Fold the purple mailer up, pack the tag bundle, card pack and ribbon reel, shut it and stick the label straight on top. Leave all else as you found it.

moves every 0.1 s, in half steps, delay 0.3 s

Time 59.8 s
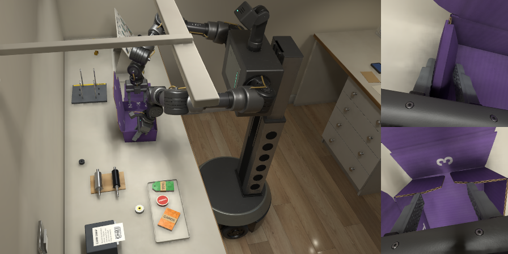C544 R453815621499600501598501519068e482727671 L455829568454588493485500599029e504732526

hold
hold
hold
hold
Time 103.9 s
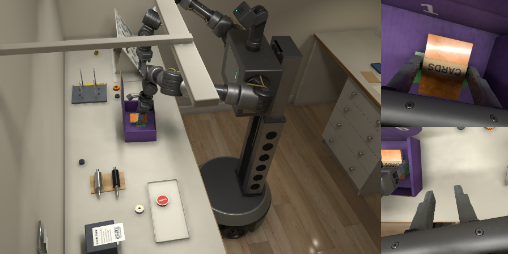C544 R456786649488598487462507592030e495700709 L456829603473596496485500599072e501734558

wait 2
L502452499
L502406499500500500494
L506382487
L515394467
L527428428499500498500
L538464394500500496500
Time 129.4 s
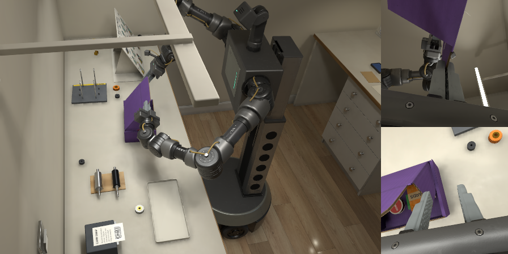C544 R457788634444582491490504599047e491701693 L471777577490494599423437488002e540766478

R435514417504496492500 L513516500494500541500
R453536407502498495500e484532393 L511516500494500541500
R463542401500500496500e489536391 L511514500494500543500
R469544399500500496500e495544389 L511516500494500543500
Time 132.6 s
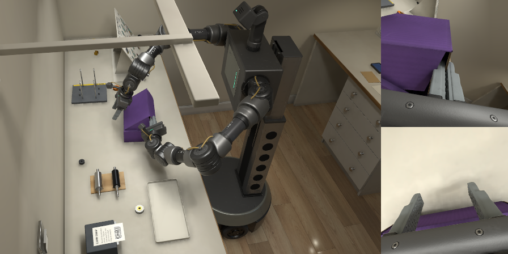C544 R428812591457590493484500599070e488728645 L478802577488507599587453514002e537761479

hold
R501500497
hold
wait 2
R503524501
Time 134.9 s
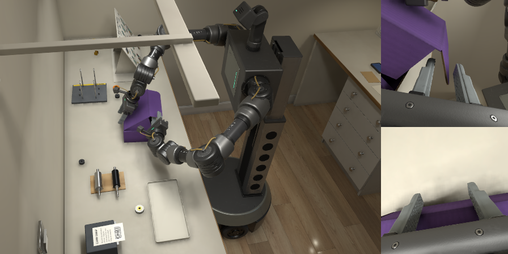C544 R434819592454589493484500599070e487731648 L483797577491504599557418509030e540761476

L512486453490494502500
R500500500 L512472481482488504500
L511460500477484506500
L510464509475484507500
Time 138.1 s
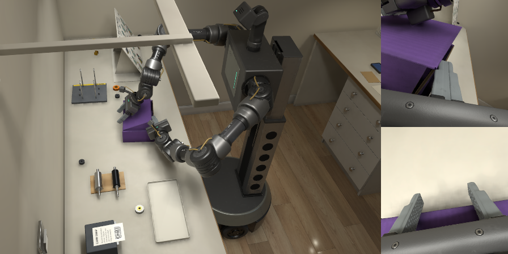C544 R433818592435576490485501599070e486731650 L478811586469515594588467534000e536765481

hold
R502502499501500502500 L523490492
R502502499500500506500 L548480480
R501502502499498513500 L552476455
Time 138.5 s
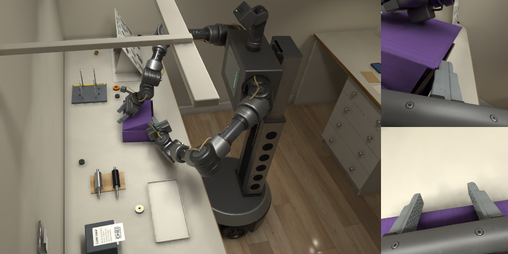C544 R433818592435575489485500599070e486731650 L478811586469515594588467534000e536765481

R500500500497498520500 L540480434
R498498501497500527500 L531482422
R496496501495500534500e497528492 L526484426
R496494501494500536500 L516488451
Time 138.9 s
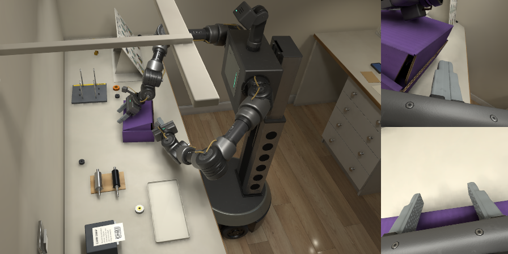C544 R433817592430570488484501599070e486732650 L487807578468515593587467535000e546762473

R496494501494500536500e499540498
R496494501494500536500e499546498
R499496503495500534500
R498496501496500525500
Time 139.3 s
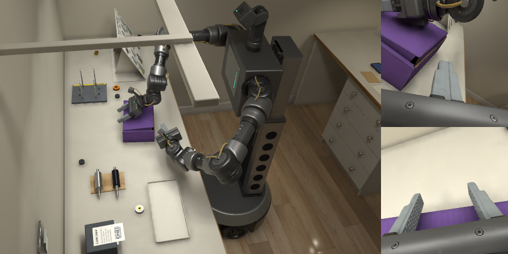C544 R432815591416552486484500599070e486737649 L491805568468515594588467535000e554758467

hold
hold
hold
hold
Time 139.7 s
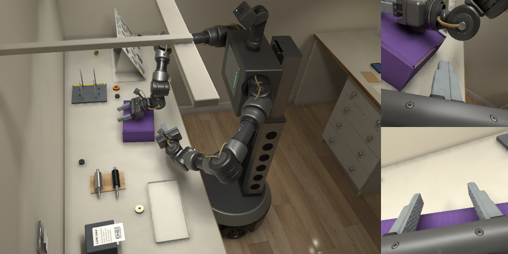C544 R432814592409538485484500599070e486742648 L491805568468515594588467535000e554758468

hold
L497500499
hold
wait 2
R501464508494502496466 L490480461512480498534
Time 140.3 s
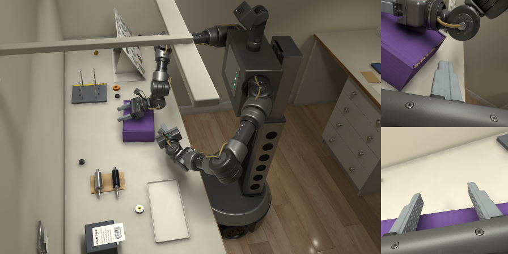C544 R432814592409539485484500599070e486742648 L490805568468515594588467535000e554758468

R504428516489502487500 L479462420523460498500e570502470
R507424531476504470500 L476466389531446497500
R517456541466506455500 L478480382533442496500
R516480549461508446500 L475494375534438494500
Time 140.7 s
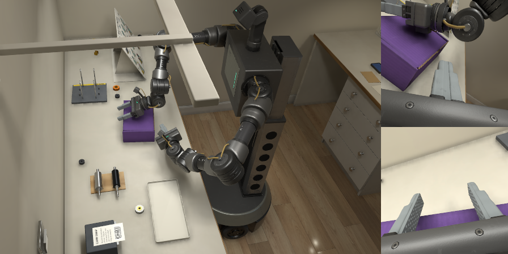C544 R432807593411543484485504599067e485736653 L488801560456509590582463544012e561759465

R516490549460506442500 L472496372535438496500
R518490549461504440500 L473498369535438496500e536528499
R521488545461506442500 L477498368535436496500e522524502
R523488540461512442500 L479500367537436495500e514524503
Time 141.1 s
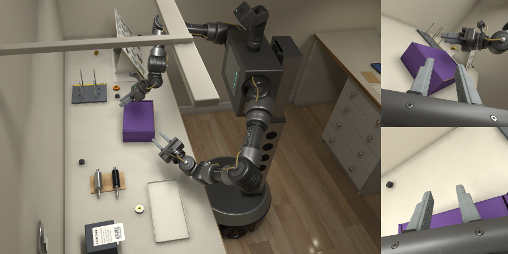C544 R436801602429566475496532595036e481729676 L483799536424493565558448562034e575763461

R524490536466518442500 L480500366537436495500e507526506
R524490525475530445500 L481502368535438496500
R525490514483540449500 L482502364535436496500
R527494503493548452500 L486506364535438496500
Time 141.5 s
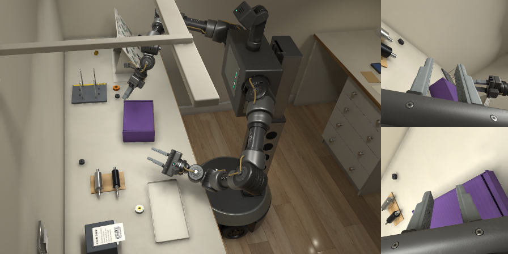C544 R441799610456580460520553582036e483730697 L479798509404486525528430566034e578767462

R527494498498552454500 L488506364535436496500
R526494497500554455500 L489506367535436496500
R526494497502554454500 L490506369535436496500
R528494494502552454500e499478458 L493506371535438496500
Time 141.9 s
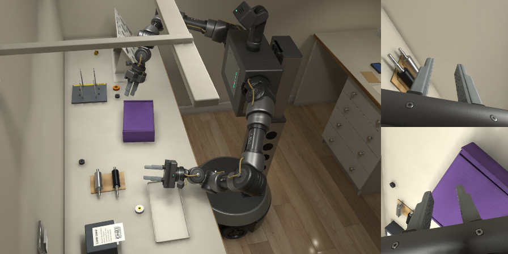C544 R446797612473589464562545565036e483729695 L475799482403488479499415553034e578771463

R530492493502554454500e502468459 L493508371536436493500
R528492494501554457500e503468463 L495510372536438493500
R526492495502550459500e503476469 L495512376534438494500
R518496496500532472500e503486484 L493530389530444495500
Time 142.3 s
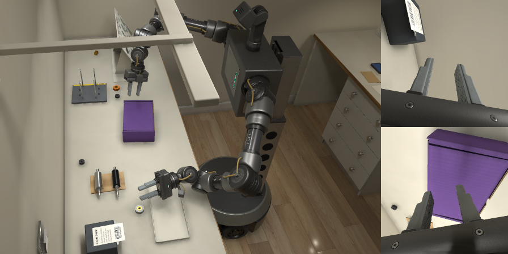C544 R452796611491595471592519535036e482725686 L474800455421501439478406526034e574772464

L490544410526454497500
L494538444516472496500
L499518479508488497500
hold
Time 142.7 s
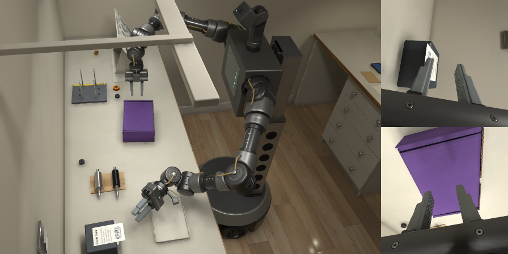C544 R455795610504596473599500512036e483722682 L472806433449519416471404496034e569773466

hold
hold
hold
L474516493
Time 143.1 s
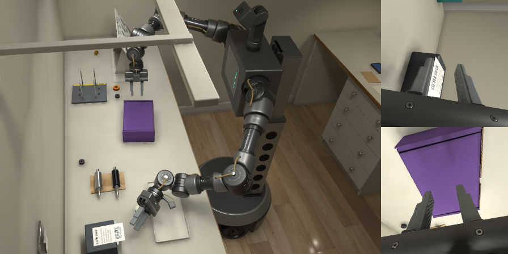C544 R455795610504596473599500512036e483722682 L472808430454522414471405492034e568775467

L450530486
L443532485500502500500
L453522488
L462512490
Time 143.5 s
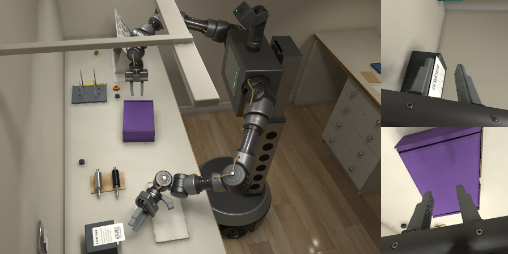C544 R455795610503596473599500512036e483722682 L467811429454522414470405492034e564778469

L469508492500500500466
L483502495
L493498498
hold
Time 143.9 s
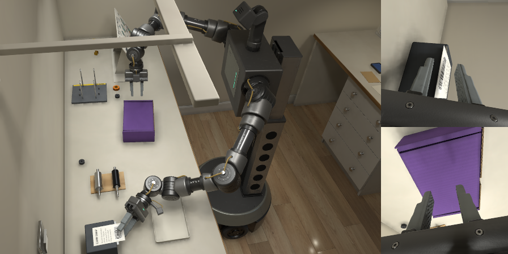C544 R455795610503596473599500512036e483722682 L459814426453522414470405492034e557782474

hold
L500494500
hold
hold
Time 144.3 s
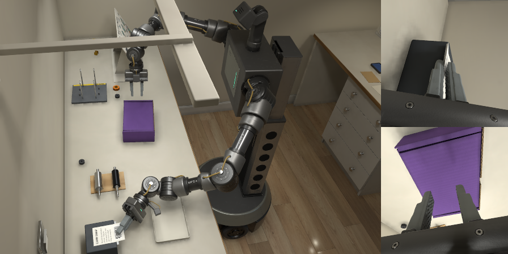C544 R455795609504596473599500512036e483722682 L458815426453522414470405492005e557782475

L507482502
L514466503
L522446507
L528430511
L528414519498502501500
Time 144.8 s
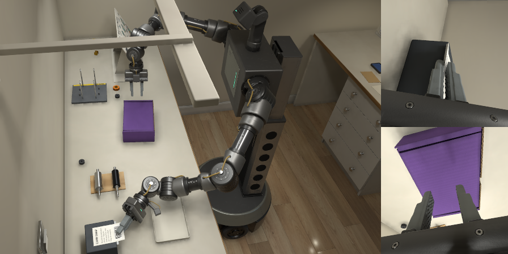C544 R455795609504596473599500512036e483722682 L458814426453522414470405492005e558781473

L523408534497508503500
L511422564496518506500
L497446595494528507500
L489466615494534507500
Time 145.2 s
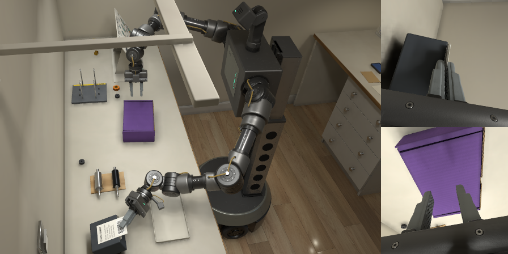C544 R455795609504596473599500512036e483722682 L462803429453525415466407491005e565775468

R503498509 L484470619494534507500
L485472616494534507500
L485472614494536507500
R505496502 L490472612494536507500
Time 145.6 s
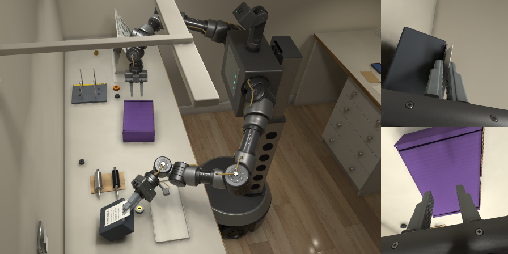C544 R455795609504596473599500512036e483722682 L463798447439526425462408499007e569771465

L490472612496534506500
R503498503 L487474616496534506500
L491496621496536500500
L489500615497536497500
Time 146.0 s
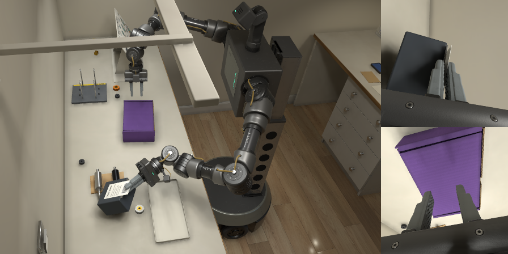C544 R455795609504596473599500512036e483721682 L461796470423526441461409511000e567770465

L490502612496536495500
L492500616496536495500e479502508
L494496617496536495500e477500508
L494496615496534495500e474498510
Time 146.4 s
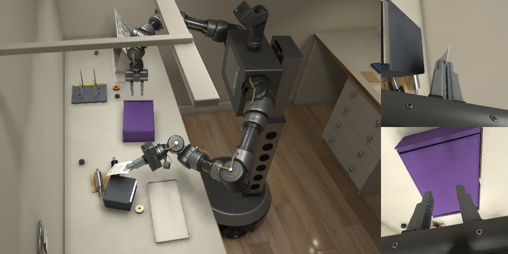C544 R455795610504596473599500512036e483722682 L459793494412525461464409523000e564772467

L494498615498534494500e470496511
L496500615498534494500e464492513
L497498614496534495500
L498498616495536493500
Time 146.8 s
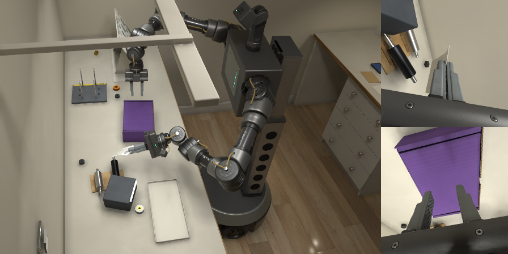C544 R455795610503596473599500512036e483722682 L457792517405527483468411534000e558772469

L496498617495536493500
L496498617497534492500
L498500616497534492500
L498498616498536494500e439476536
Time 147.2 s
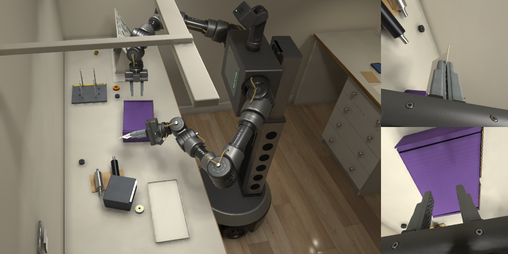C544 R455795610503596473599500512036e483722682 L456792541405531505474414543000e549770473

L499498613496536495500e438474540
L499496613495534493500e437478543
L501500613495534493500e440484550
L500510604498532494500e450496548
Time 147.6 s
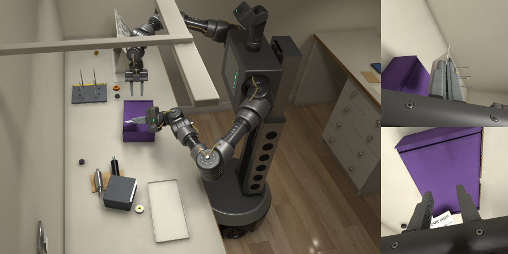C544 R455795610504596473599500512036e483722682 L456792564410535527482415550000e537766481

L501522589498528494500
L500518553499518496500
L501506519
hold
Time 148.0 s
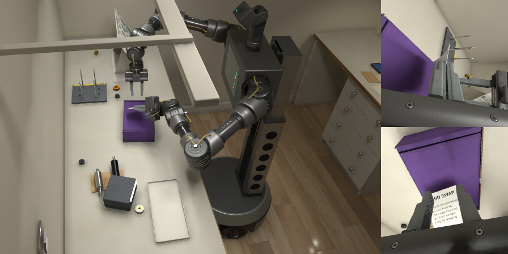C544 R455795610504596473599500512036e483722682 L456793586420539545491417556000e526765491

hold
hold
hold
R500514496 L504506500500504500500
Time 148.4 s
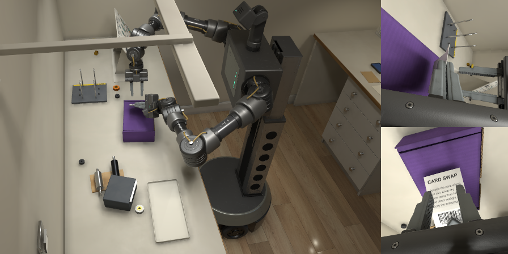C544 R455795610503596473599500512036e483722682 L456795591423540549493418557000e525766492

R503528490 L510512498500510500500
R503538486 L509524495
R503538486 L503532490
R503542484 L502538489
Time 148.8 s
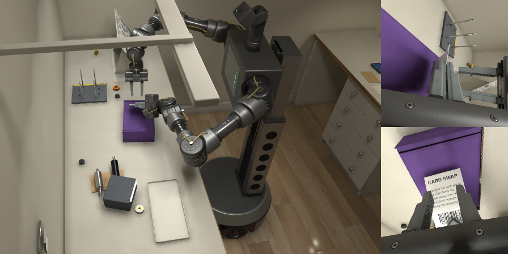C544 R455797609504596472599500512036e482723681 L457795591424541551494418557000e526767491

R503544484 L501538485
R503540484 L503536484
R502534489 L501532485
R502528493 L502522493
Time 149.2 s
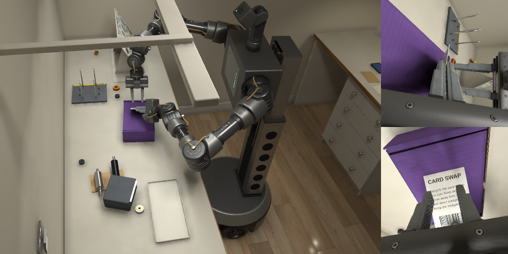C544 R456805606504596473599500512036e481729678 L457802589425541553495418557000e530772489

R501522497
R502518499 L501502504
R499516498 L500500504
R501512497
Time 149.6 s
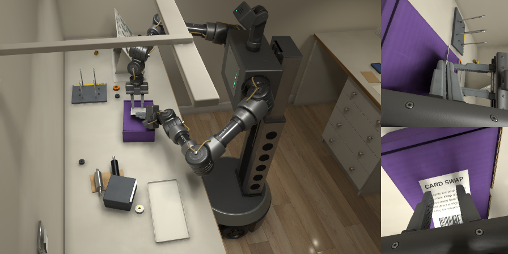C544 R456812604504596473599500512036e481733677 L457808587425540553495418557000e532775489

hold
hold
L500500500500500500514
hold
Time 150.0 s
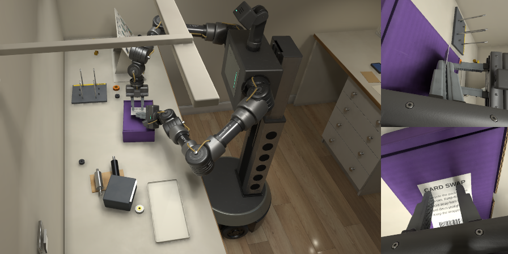C544 R456814604503596473599500512036e481735676 L458808587425540553496418557000e532775489

hold
hold
hold
hold
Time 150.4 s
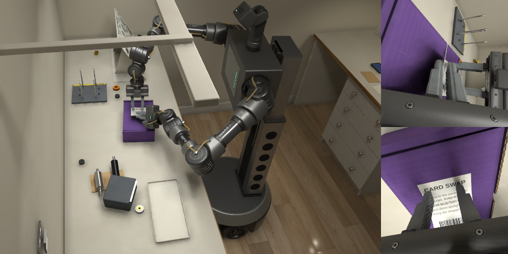C544 R456814603503596472599500512036e481735676 L458808587425540553496418557014e532775489

L501498497
L519488487
L538478471500500500526
L552472451e543470448
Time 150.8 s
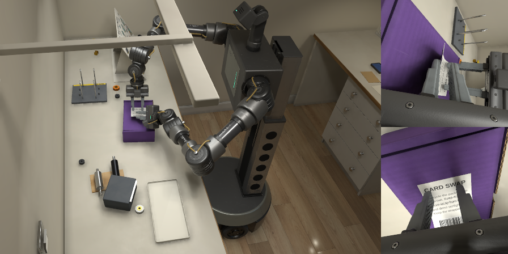C544 R456814603503596472599500512036e481735676 L458808587425540553496418557014e532775489

L553474436e556464439
L540484417
L524494404
L514500393
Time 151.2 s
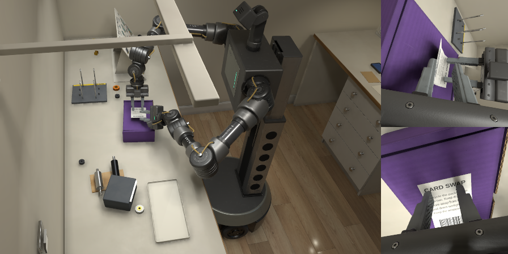C544 R456814603503596472599500512036e481735676 L466803580425540552496418557039e540770479

L512500400
L507502438
L502500476
hold
